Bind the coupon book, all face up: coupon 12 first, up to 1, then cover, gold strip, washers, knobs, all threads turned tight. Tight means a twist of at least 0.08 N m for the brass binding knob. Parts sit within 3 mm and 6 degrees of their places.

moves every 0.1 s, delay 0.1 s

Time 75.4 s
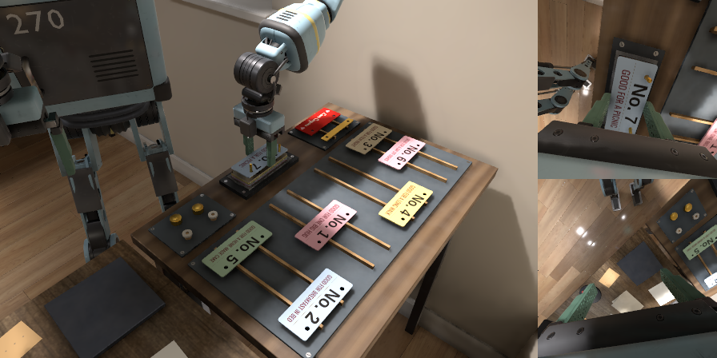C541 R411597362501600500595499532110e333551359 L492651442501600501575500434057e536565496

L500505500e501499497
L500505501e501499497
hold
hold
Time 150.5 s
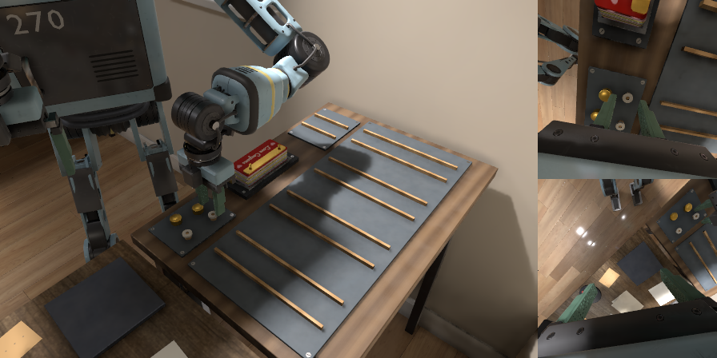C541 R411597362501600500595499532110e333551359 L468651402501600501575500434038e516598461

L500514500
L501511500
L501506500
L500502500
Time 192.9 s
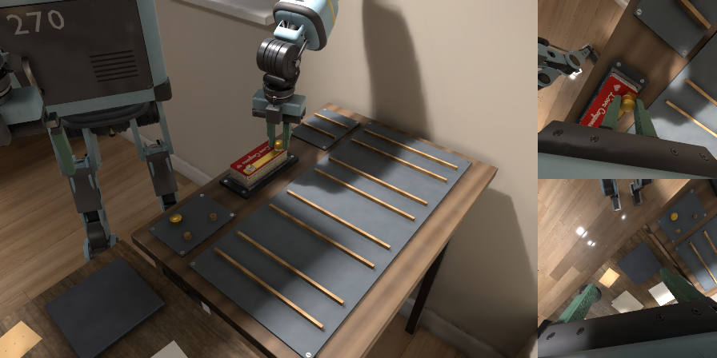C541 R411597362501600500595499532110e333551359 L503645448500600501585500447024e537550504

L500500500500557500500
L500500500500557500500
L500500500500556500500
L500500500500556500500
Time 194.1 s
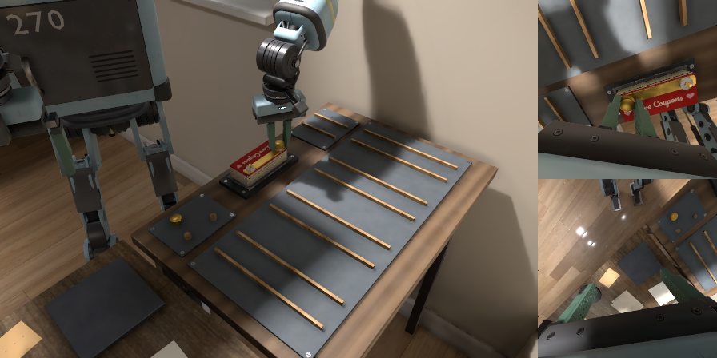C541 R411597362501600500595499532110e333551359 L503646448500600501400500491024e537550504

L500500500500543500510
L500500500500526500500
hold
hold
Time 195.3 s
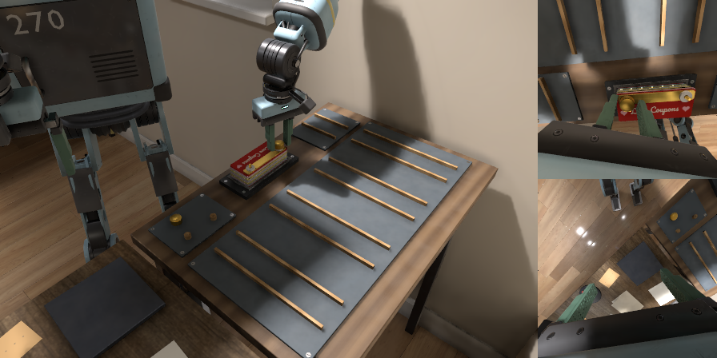C541 R411597362501600500595499532110e333551359 L503645448500600501426501433034e537550504

L500500500500444500500
L500500500500443500500
L500500500500443500500
L500500500500444500500
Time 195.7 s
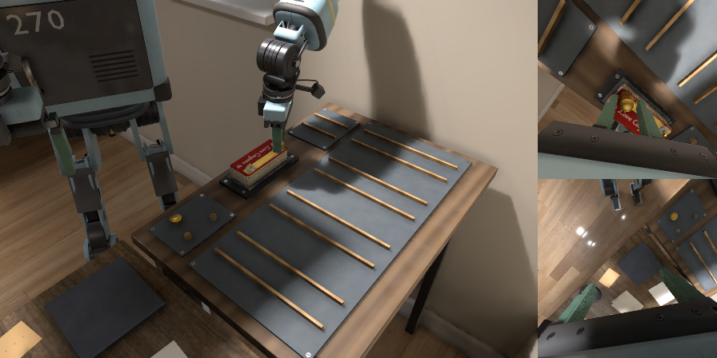C541 R411597362501600500595499532110e333551359 L503645448500600501500501400034e537550504

L500500500500444500500
L500500500500443500500
L500500500500443500500
L500500500500444500500
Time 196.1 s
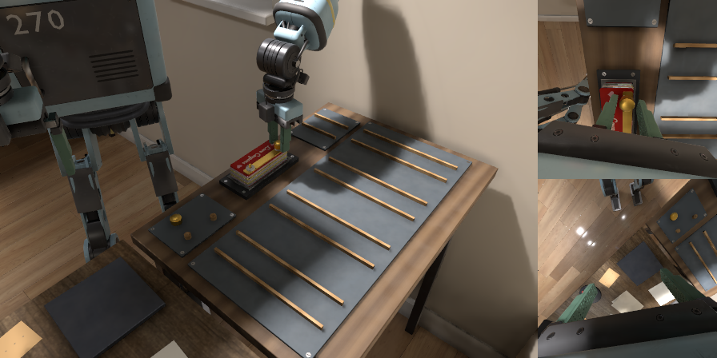C541 R411597362501600500595499532110e333551359 L503645448500600501574500433034e537550504

L500500500500444500500
L500500500500443500500
L500500500500443500500
L500500500500443500500
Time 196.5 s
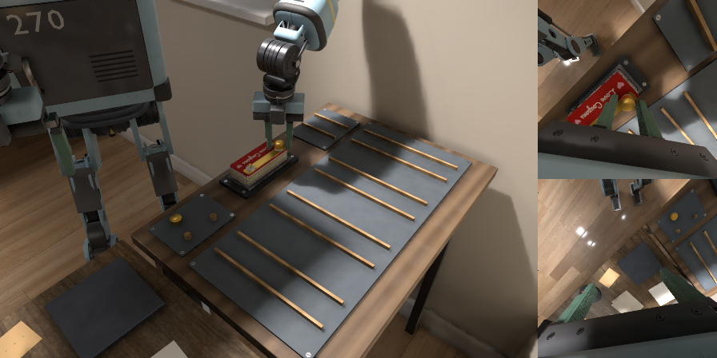C541 R411597362501600500595499532110e333551359 L503645448500600501599500510034e537550504

L500500500500444500500
L500500501500444500500
L500500501500443500500
L500500500499443499500
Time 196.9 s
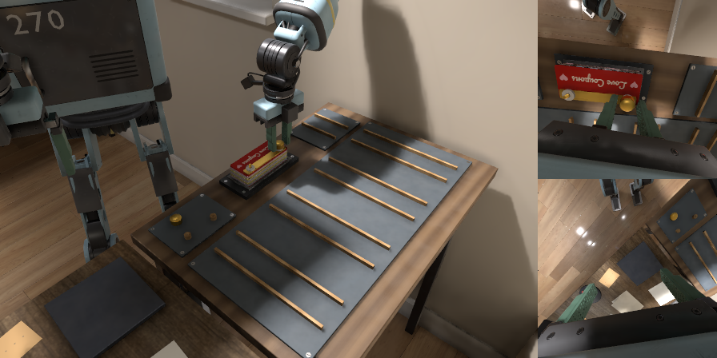C541 R411597362501600500595499532110e333551359 L503645448500600501559499581034e537550504

L500500500499444499500
L499500500500444500500
L500500499500444500500
L500500499500449500500
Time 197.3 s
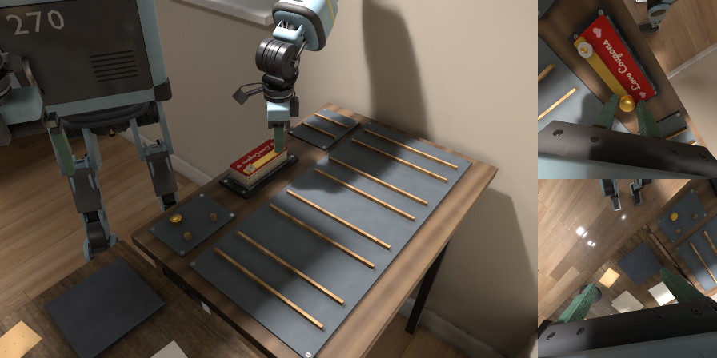C541 R411597362501600500595499532110e333551359 L503645448501600501480499598034e537551504

L500500500499458500500
L500500501499475500500
L500500500500491500500
L500500500
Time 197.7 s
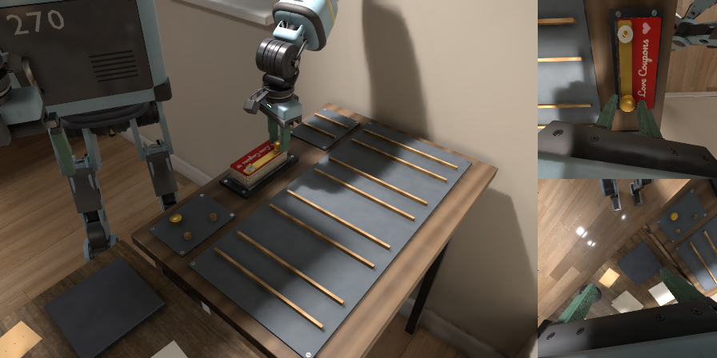C541 R411597362501600500595499532110e333551359 L503645448501600501443500582034e537551504

L500500500500500500482
hold
hold
L500500500
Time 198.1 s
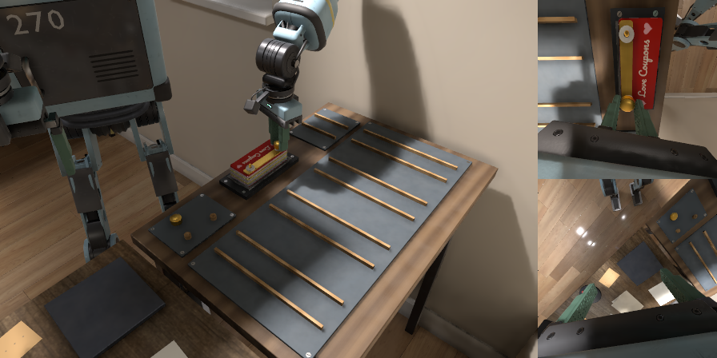C541 R411597362501600500595499532110e333551359 L503645448501600501443500582024e537551504

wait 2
L500500500500516500500
L500500500500534500500
L500500500500545500500
L500500500500550500500
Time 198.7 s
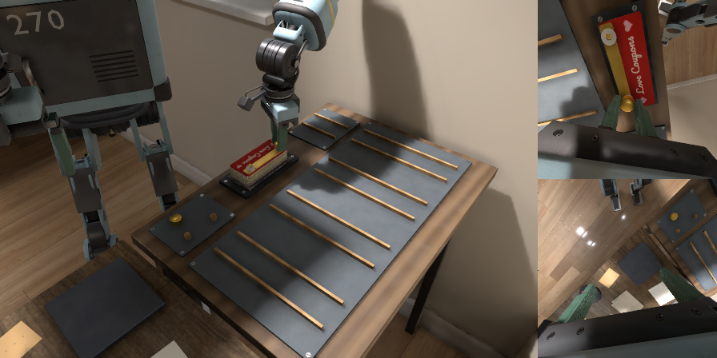C541 R411597362501600500595499532110e333551359 L503645448501600501481500598024e537550504

L500500500501553500500
L500500500501554500500
L500500500500554500500
L500500500500553500500
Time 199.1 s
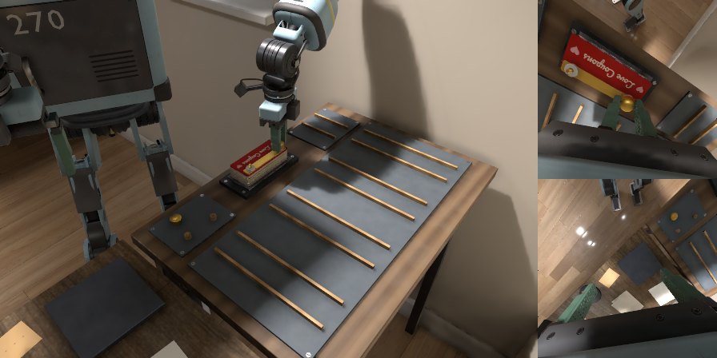C541 R411597362501600500595499532110e333551359 L503646448501600500556499583024e537550504

L500500500501553500500
L500500500501553500500
L500500500501554500500
L500500500500554500500
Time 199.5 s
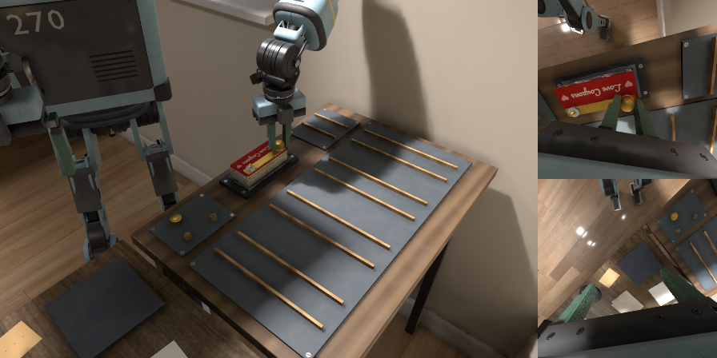C541 R411597362501600500595499532110e333551359 L503646448500600501598500518024e537550504

L500500500500554500500
L500500500500553500500
L500500500500553500500
L500500500500554500500
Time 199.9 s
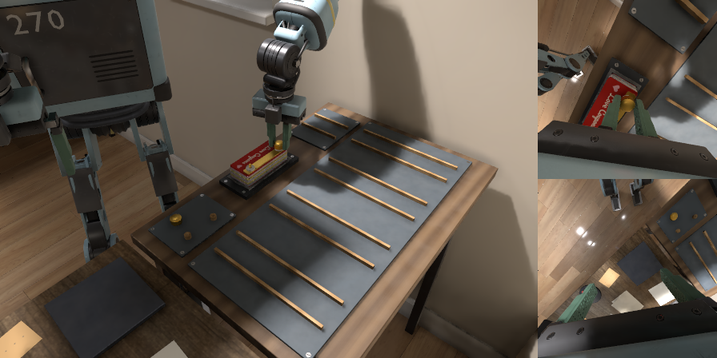C541 R411597362501600500595499532110e333551359 L503646448500600501582500443024e537550504

L500500500500554499500
L500500500500553499500
L500500500501553500500
L500500500501554500500
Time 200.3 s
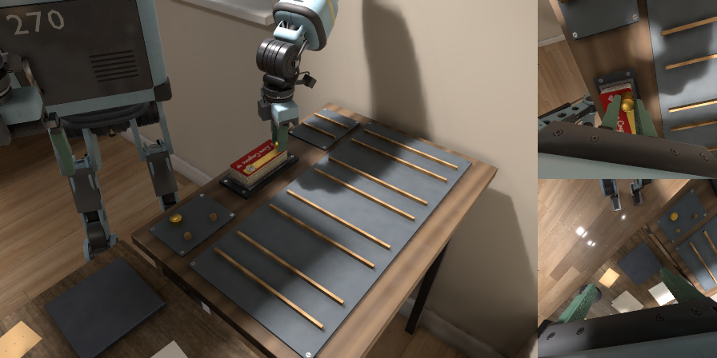C541 R411597362501600500595499532110e333551359 L503646448500600501518501402024e537550504

L500500500500554500500
L499500500500553500500
L500500500501547500500
L500500500500540500500
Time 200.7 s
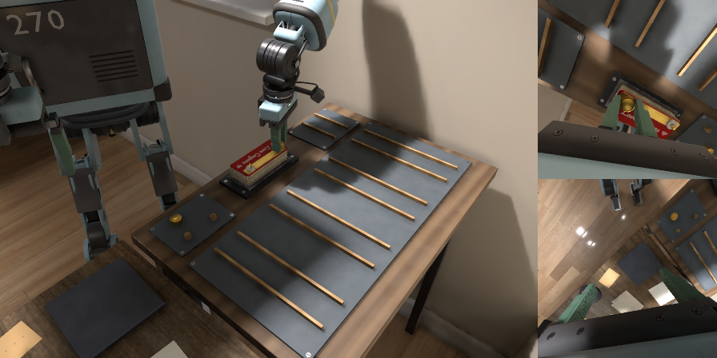C541 R411597362501600500595499532110e333551359 L503646448500600501445501416024e537550504

L500500500500530500500
L500500500500523500500
L500500500500519500500
L500500500500518500500
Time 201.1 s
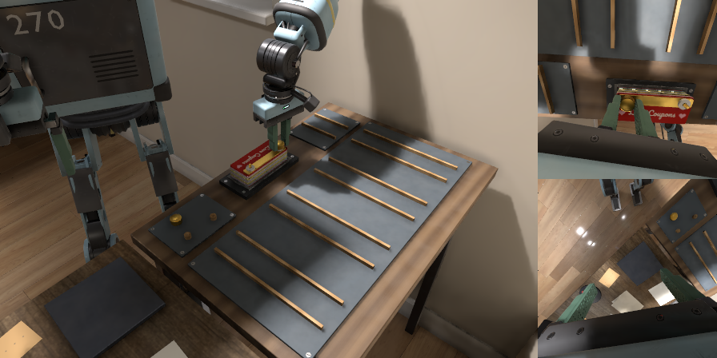C541 R411597362501600500595499532110e333551359 L503646448500600501418501443024e537550504

L500500500500519500500
L500500500500519500500
L500500500500519500500
L500500500500519500500
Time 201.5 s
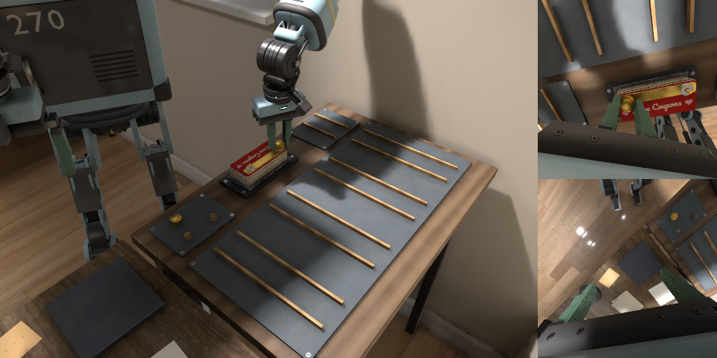C541 R411597362501600500595499532110e333551359 L503646448500600500405500468024e537550504

L500500500500519499500
L500500500500518499500
L500500500501513500500
L500500500501509500500
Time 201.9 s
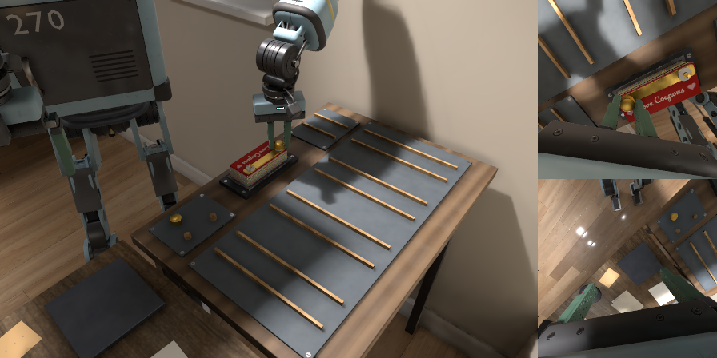C541 R411597362501600500595499532110e333551359 L503646448500600501400501491024e537550504

L500500500500507500500
L499500500500507500500
L499500500500507500500
L499500500500506500500
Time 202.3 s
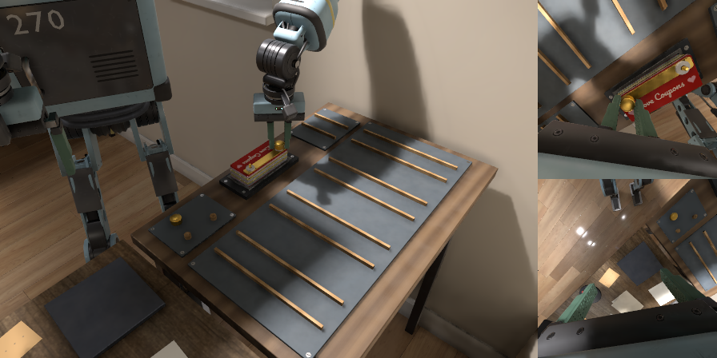C541 R411597362501600500595499532110e333551359 L503646448501600501400501501024e537551504

L499500500500506500500
L499500500500507500500
L499500500500507500500
L499500500500506500500
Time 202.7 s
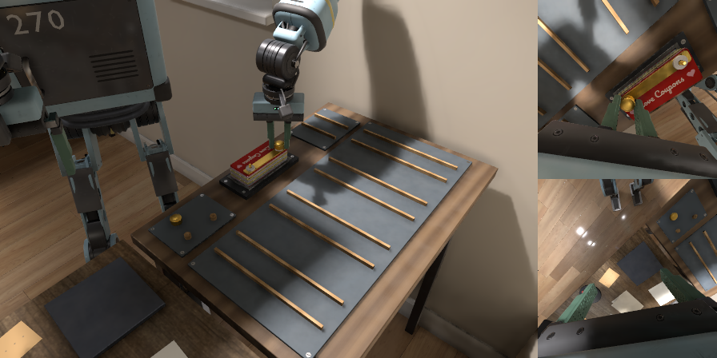C541 R411597362501600500595499532110e333551359 L503646448501600501401501511024e537551504

L499500500500506501500
L499500500500506501500
L500500499500504500500
hold
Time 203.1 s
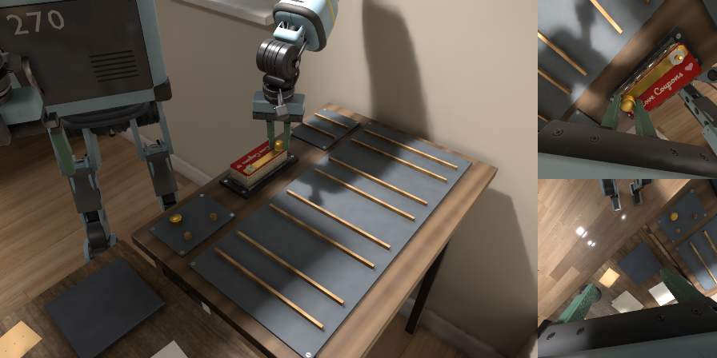C541 R411597362501600500595499532110e333551359 L503646448501600501402500518024e537551504

hold
L500500500500500500510
hold
hold
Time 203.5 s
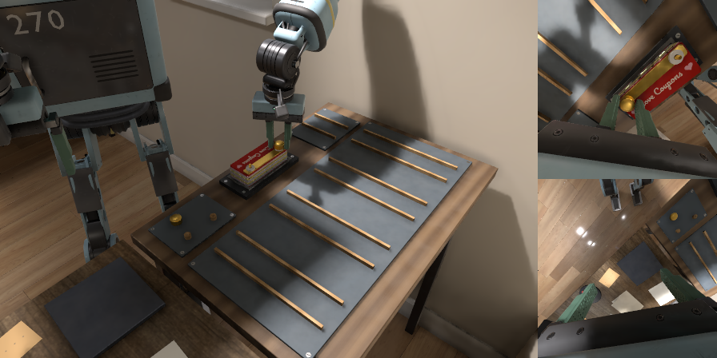C541 R411597362501600500595499532110e333551359 L503646448500600501402500518034e537551504

L500500500
L500500500500498500500
L500500500499485500500
L500500500499470500500
L500500500500458500500
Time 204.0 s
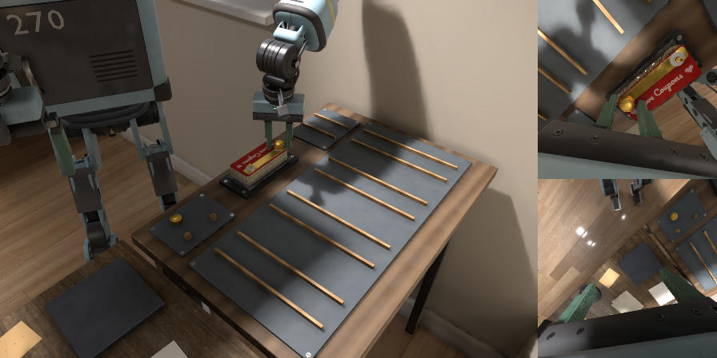C541 R411597362501600500595499532110e333551359 L503646448501600501400500503034e537550504

L500500500500452500500
L500500500500450500500
L500500500500450500500
L500500500500450500500
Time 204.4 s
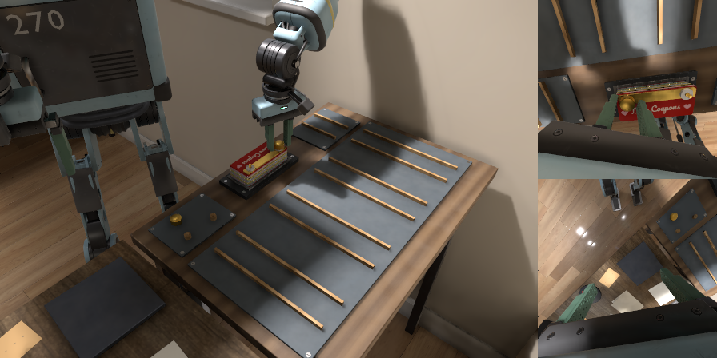C541 R411597362501600500595499532110e333551359 L503646448500600501421501438034e537551504

L500500500500450500500
L500500500500450500500
L500500500500450500500
L500500500500449500500
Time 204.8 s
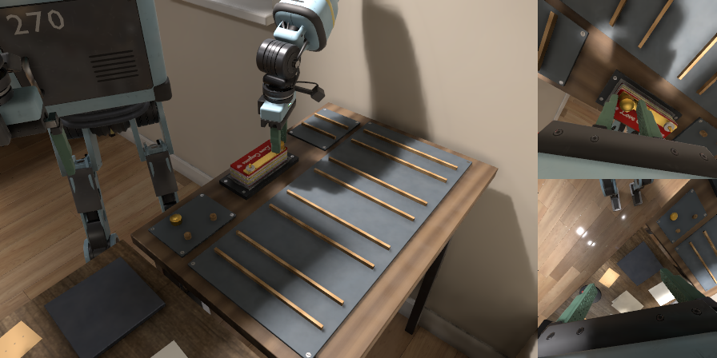C541 R411597362501600500595499532110e333551359 L503646448500600501484501401034e537551504

L500500500500449500500
L500500500500450500500
L500500500500451500500
L500500500500455500500
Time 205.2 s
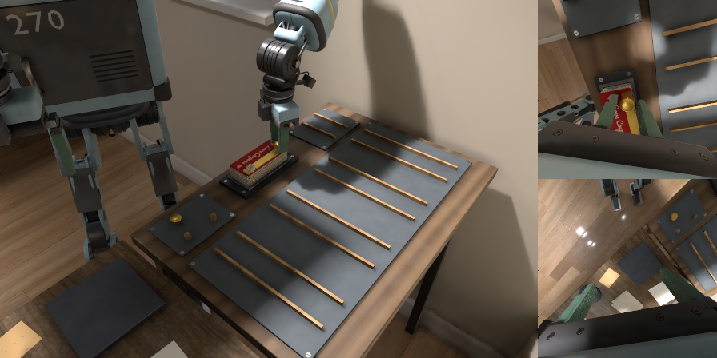C541 R411597362501600500595499532110e333551359 L503646448500600501555501416034e537551504

L500500500500462500500
L500500500500477500500
hold
hold
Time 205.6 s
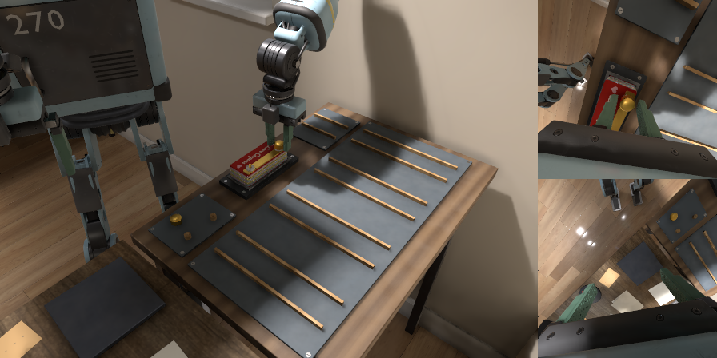C541 R411597362501600500595499532110e333551359 L503646448500600501586500449034e537551504

L500500500500500500482
hold
hold
hold
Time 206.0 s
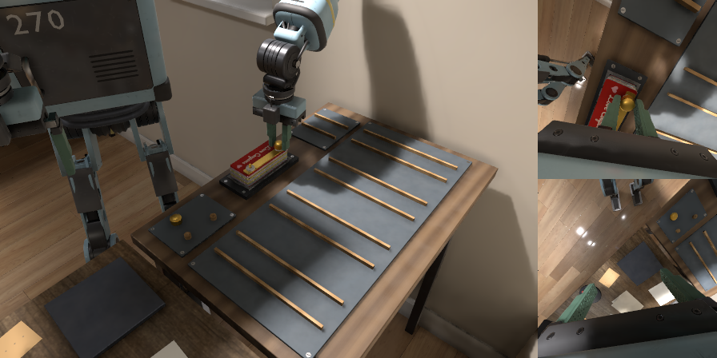C541 R411597362501600500595499532110e333551359 L503646448500600501586500449024e537551504

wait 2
L500500500500508500500
L500500500500516500500
L500500501500519500500
L500500501500518500500
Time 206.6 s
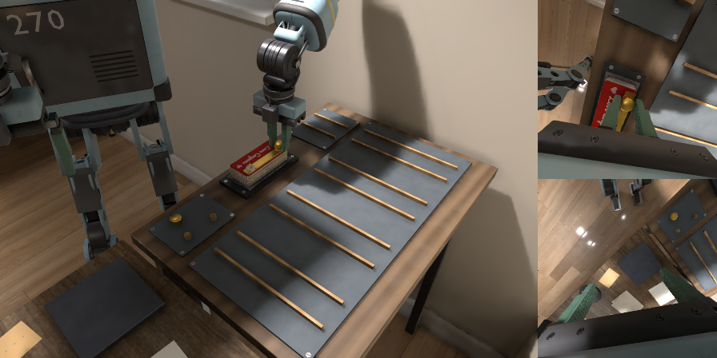C541 R411597362501600500595499532110e333551359 L503646448500600501578501437024e537550504

L500500500500514500500
L500500500500499500500
hold
hold
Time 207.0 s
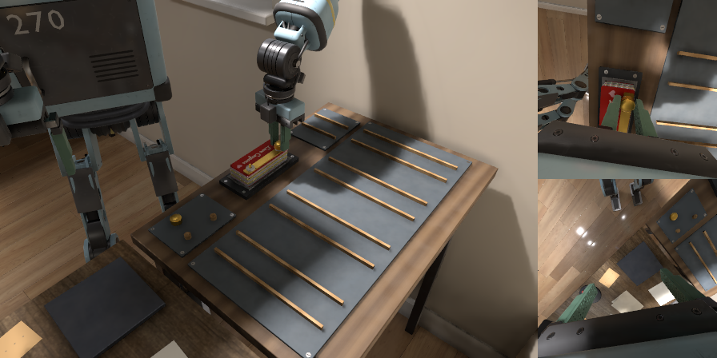C541 R411597362501600500595499532110e333551359 L503646448500600501572500430024e537550504

hold
hold
L500500500500500500510
hold
hold
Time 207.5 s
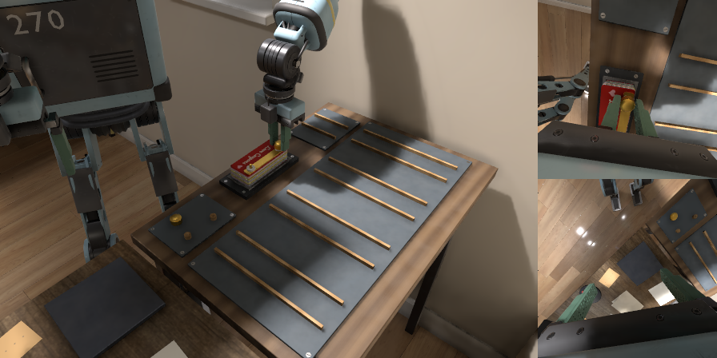C541 R411597362501600500595499532110e333551359 L503646448500600501572501430034e537550504

hold
hold
L500495500
L500489500
L493485494
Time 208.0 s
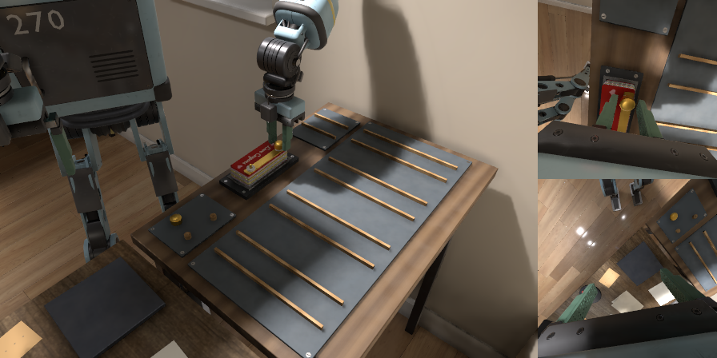C541 R411597362501600500595499532110e333551359 L503643448500600501572501430034e537548504

L484485486500499500509
L473490477
L466496470500499500500
L462500466
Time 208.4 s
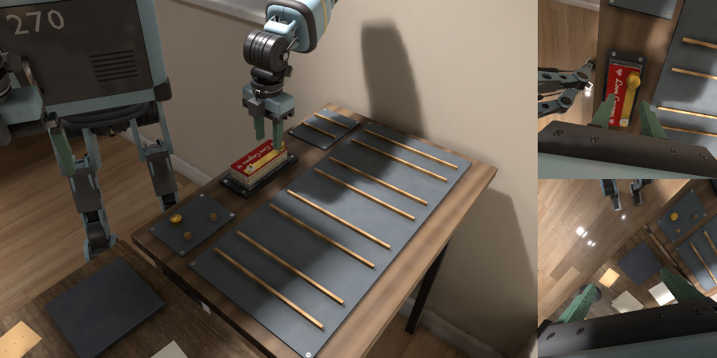C541 R411597363501600500595499532110e333551359 L493639440500600501573501431043e534567502

L461500465
L460500466
L460501466500499500500
L460501466e472537451
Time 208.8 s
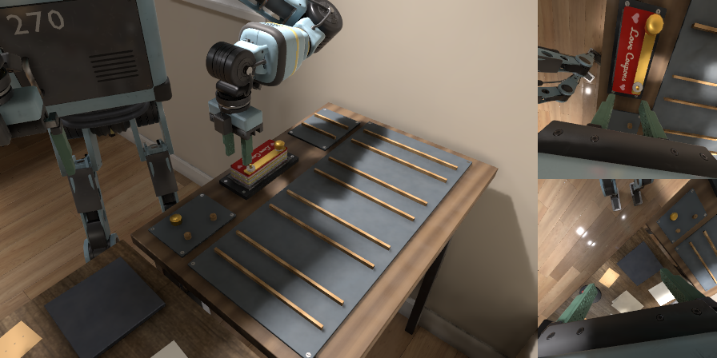C541 R411597362501600500595499532110e333551359 L476639425500600501573501432043e522594485

L461501466500499500500e478521447
L461501466e484507443
L461501466e486498443
L463505468500499500500e484497449
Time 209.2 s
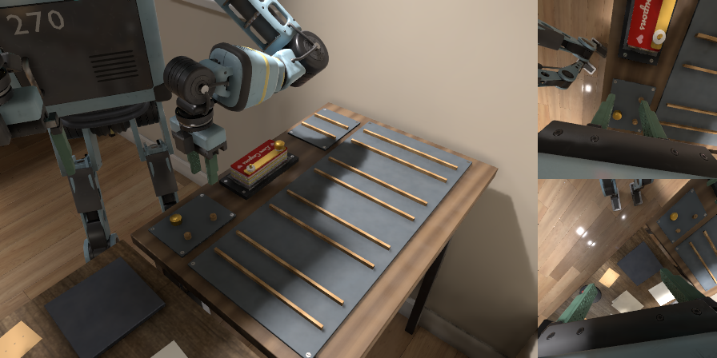C541 R411597362501600500595499532110e333551359 L460640410501600501574500432043e514599461

L465510470e477502460
L474517478e479508477
L485522487
L495521495499499500500
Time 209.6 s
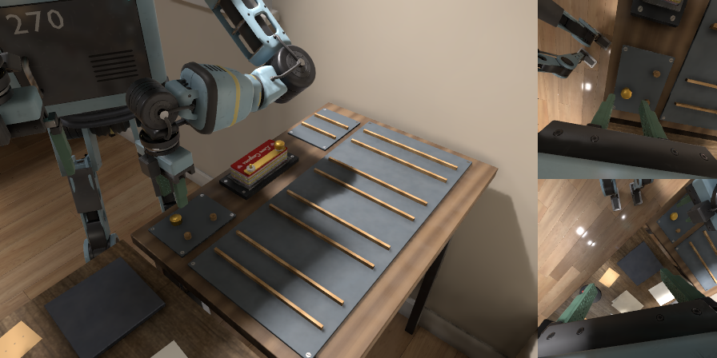C541 R411597362501600500595499532110e333551359 L448647400501600502574500433043e506602449

L499513498
L500507501
L500503501
hold
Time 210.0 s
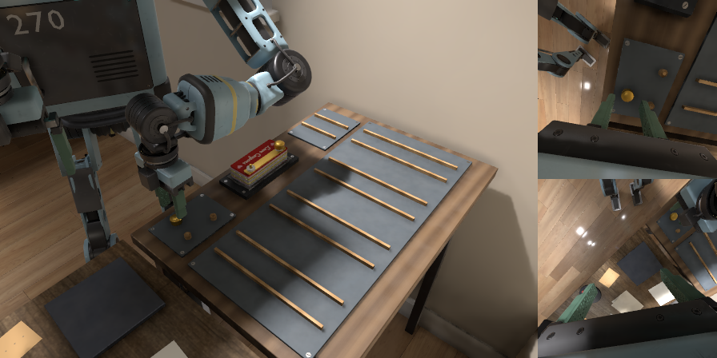C541 R411597362501600500595499532110e333551359 L448650400501600500575500434043e505603450

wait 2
L500505500500500500491
L500510500
L500514500
L500515500
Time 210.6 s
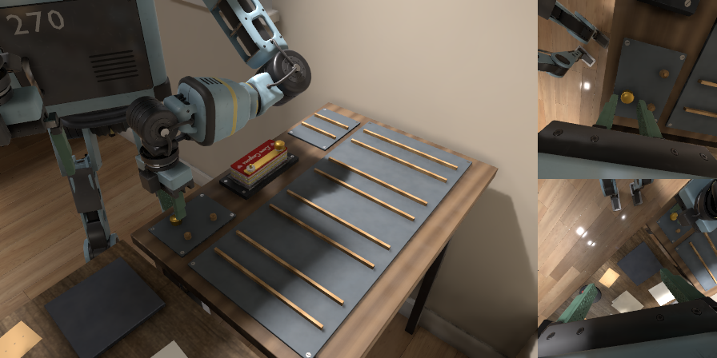C541 R411597362501600500595499532110e333551359 L448653400501600500575500434034e505604451

L501513501
L501509501
L500504500
hold
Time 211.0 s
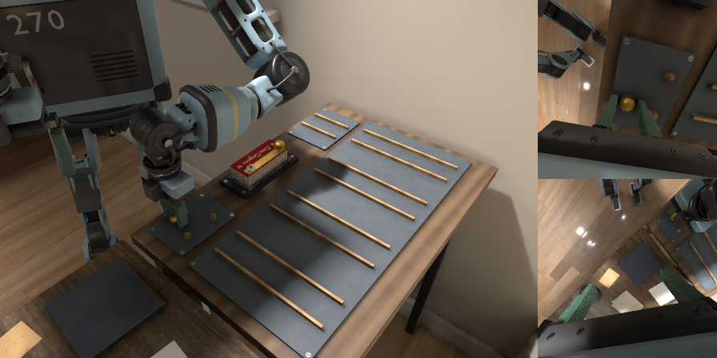C541 R411597362501600500595499532110e333551359 L448658400501600500575500434034e504604452

hold
L500500500500500500482
hold
hold
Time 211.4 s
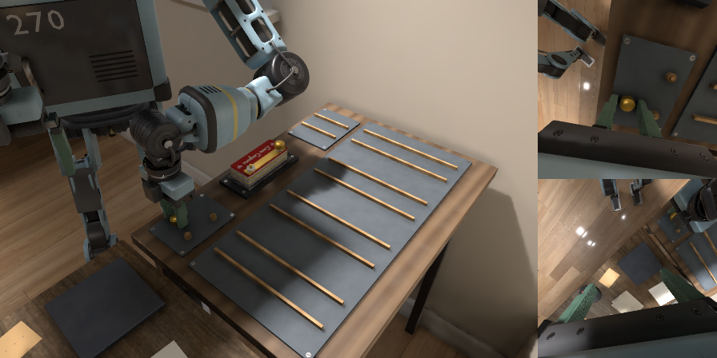C541 R411597362501600500595499532110e333551359 L448658400501600500575500434025e504604452

hold
L500499500
L500492500500500500491
L502484501
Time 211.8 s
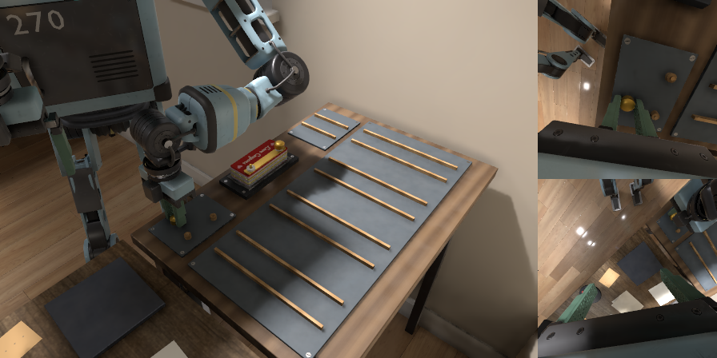C541 R411597362501600500595499532110e333551359 L448657400501600500575500434024e504604452

L512479508
L523477517
L533479526
L539482530
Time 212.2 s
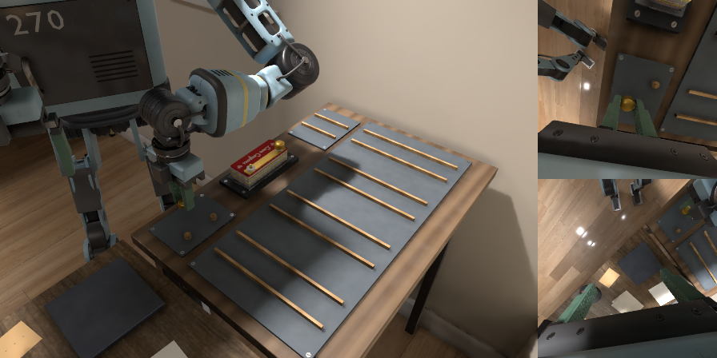C541 R411597362501600500595499532110e333551359 L457648406501600500575499434024e513599458

L541483532
L541483532
L541487531
L540491530
